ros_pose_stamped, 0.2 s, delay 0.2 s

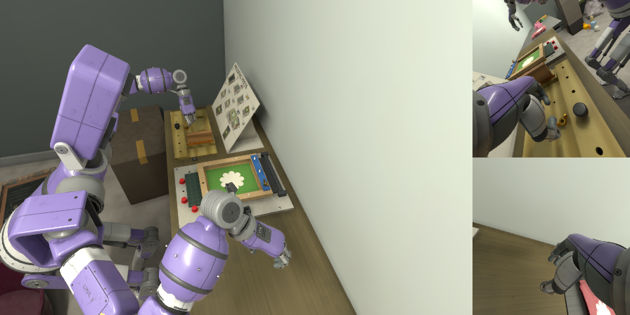R 551 -327 192, 0 0 -100, 91 -41 0, 46, tips 15 17 125, 21 77 126, 4 77 126, -13 77 122. L 410 458 46, 0 -1 -100, -18 98 -1, 15, tips 17 -26 106, 17 -68 107, 7 -43 74, -10 -40 66. Base. Camera 412 -584 822, 16 69 -71, 97 -23 0
right_pose: {position: {x: 0.5505, y: -0.3267, z: 0.1920}, orientation: {x: -0.840, y: -0.542, z: 0.001, w: 0.002}}
right_gripper: {position: 0.0457}
right_thumb: {thumb_x: 0.0153, thumb_y: 0.0167, thumb_z: 0.1248}
right_index: {index_x: 0.0214, index_y: 0.0773, index_z: 0.1258}
right_middle: {middle_x: 0.0036, middle_y: 0.0775, middle_z: 0.1260}
right_ring: {ring_x: -0.0126, ring_y: 0.0771, ring_z: 0.1216}
left_pose: {position: {x: 0.4099, y: 0.4576, z: 0.0460}, orientation: {x: -0.093, y: 0.996, z: -0.003, w: 0.000}}
left_gripper: {position: 0.0152}
left_thumb: {thumb_x: 0.0169, thumb_y: -0.0257, thumb_z: 0.1063}
left_index: {index_x: 0.0172, index_y: -0.0682, index_z: 0.1075}
left_middle: {middle_x: 0.0065, middle_y: -0.0434, middle_z: 0.0738}
left_ring: {ring_x: -0.0099, ring_y: -0.0402, ring_z: 0.0658}
base: {forward: 0.0000, left: 0.0000, turn_left: 0.000}

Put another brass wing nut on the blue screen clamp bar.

right_pose: {position: {x: 0.5506, y: -0.3268, z: 0.1919}, orientation: {x: -0.841, y: -0.542, z: 0.001, w: 0.001}}
right_gripper: {position: 0.0458}
right_thumb: {thumb_x: 0.0152, thumb_y: 0.0160, thumb_z: 0.1248}
right_index: {index_x: 0.0213, index_y: 0.0765, index_z: 0.1257}
right_middle: {middle_x: 0.0036, middle_y: 0.0775, middle_z: 0.1259}
right_ring: {ring_x: -0.0125, ring_y: 0.0764, ring_z: 0.1215}
left_pose: {position: {x: 0.4044, y: 0.4673, z: 0.0300}, orientation: {x: -0.080, y: 0.997, z: 0.002, w: -0.001}}
left_gripper: {position: 0.0149}
left_index: {index_x: 0.0171, index_y: -0.0678, index_z: 0.1074}
left_middle: {middle_x: 0.0065, middle_y: -0.0436, middle_z: 0.0733}
left_ring: {ring_x: -0.0099, ring_y: -0.0402, ring_z: 0.0659}
base: {forward: 0.0002, left: 0.0000, turn_left: 0.000}
